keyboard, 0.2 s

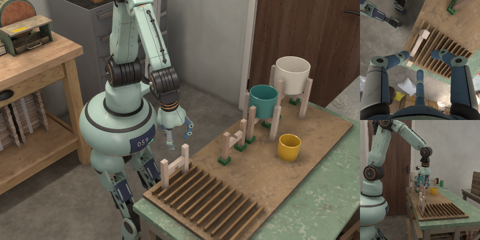R -22 888 1064, 10 99 11, 74 0 -68, 53, tips 0 -34 147, 31 17 147, -30 17 147. Base. Camera 1118, 0 61 80, 100 1 0

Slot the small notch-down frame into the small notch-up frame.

> a17 f20 s15 x10 thumb 0 4 0 index -3 -1 0 middle 4 -2 0
